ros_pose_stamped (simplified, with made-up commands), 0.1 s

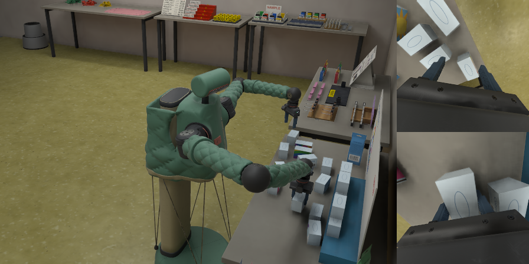R 640 -100 54, 0 0 -100, 100 -8 0, 55. L 440 551 173, -1 0 -100, -73 68 0, 79. Base. Camera 827 -1901 1334, -35 82 -46, 92 40 1
right_pose: {position: {x: 0.6396, y: -0.1005, z: 0.0544}, orientation: {x: -0.736, y: -0.677, z: -0.002, w: 0.001}}
right_gripper: {position: 0.0545}
left_pose: {position: {x: 0.4405, y: 0.5515, z: 0.1733}, orientation: {x: 0.400, y: -0.917, z: 0.001, w: 0.003}}
left_gripper: {position: 0.0793}
base: {forward: 0.0000, left: 0.0000, turn_left: 0.000}

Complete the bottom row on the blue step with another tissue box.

right_pose: {position: {x: 0.6403, y: -0.1050, z: 0.0860}, orientation: {x: -0.736, y: -0.677, z: -0.002, w: 0.001}}
right_gripper: {position: 0.0532}
left_pose: {position: {x: 0.4711, y: 0.5085, z: 0.1667}, orientation: {x: 0.425, y: -0.905, z: 0.001, w: 0.001}}
